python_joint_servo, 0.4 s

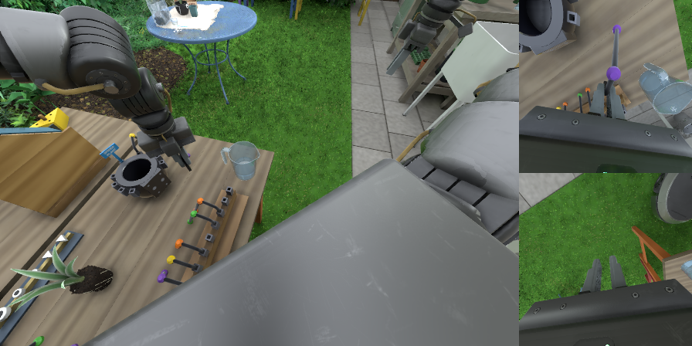R joints -15 130 -18 77 -53 49 -118, 395 -704 263, 12 7 -99, -54 84 0, 16. L joints 115 1 -109 99 -65 23 6, 471 -2 158, -2 -4 -100, -6 -100 5, 7. Torso joints 670. Base. Camera 110 -36 552, 46 -28 -84, -51 -86 0
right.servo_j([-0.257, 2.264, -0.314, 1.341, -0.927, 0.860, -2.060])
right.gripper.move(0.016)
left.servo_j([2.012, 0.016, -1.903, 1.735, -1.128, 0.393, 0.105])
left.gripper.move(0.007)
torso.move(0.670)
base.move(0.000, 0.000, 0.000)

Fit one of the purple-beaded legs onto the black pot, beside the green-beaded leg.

left.servo_j([2.031, 0.028, -2.026, 1.591, -1.078, 0.459, -0.388])
left.gripper.move(0.000)
